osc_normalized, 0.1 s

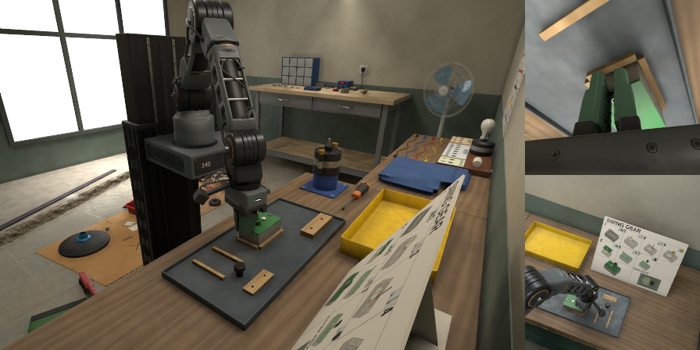R 497 -186 61, 0 0 -100, -98 20 0, 8. Base. Camera 933 -618 432, -62 69 -37, 74 67 2

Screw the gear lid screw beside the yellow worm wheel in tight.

[-0.015, 0.009, 0.000, 0.000, 0.001, -0.341, 1.00, 0.000, 0.000, 0.000]
